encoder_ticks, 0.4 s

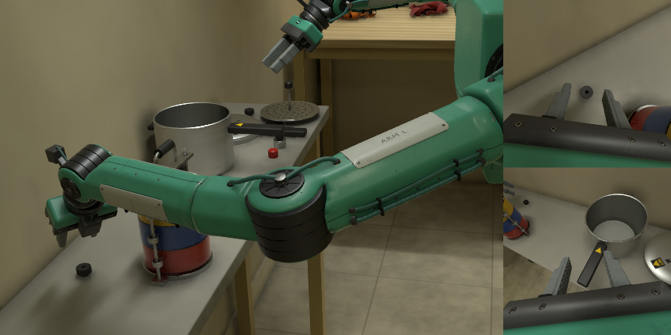R joints 73 91 -69 132 -105 45 23, 526 -355 253, 69 33 -64, 42 -91 -1, 49. L joints 75 30 -76 62 -89 53 -26, 830 165 95, 39 -48 -78, -77 -64 0, 48. Torso joints 655. Base. Camera 327 1273 704, 15 -91 -39, -99 -13 -7
2877,3078,1268,3546,859,2563,2313,49,2896,2390,1180,2748,1037,2652,1756,48,655,0,0,2048

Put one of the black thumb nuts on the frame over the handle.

2877,3078,1268,3546,859,2563,2313,49,2877,2383,1182,2732,1040,2636,1745,48,655,0,0,2048
